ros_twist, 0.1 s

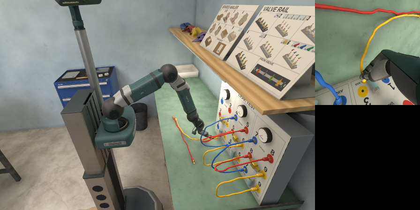R 655 111 73, 77 -37 -52, -12 71 -69, 0, tips 17 34 126, 17 50 125, 6 45 63. Base. Camera 264 -769 909, 3 86 -52, 100 -7 -6

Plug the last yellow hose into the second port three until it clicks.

twist: {linear: {x: 0.020, y: -0.016, z: 0.005}, angular: {x: -0.01, y: -0.01, z: -0.05}}
gripper: {position: 0.000}
thumb: {thumb_x: -0.010, thumb_y: -0.070, thumb_z: 0.055}
index: {index_x: -0.015, index_y: 0.068, index_z: 0.059}
middle: {middle_x: 0.000, middle_y: 0.000, middle_z: -0.009}
cmd_vel: {linear: {x: 0.000, y: 0.000}, angular: {z: 0.00}}
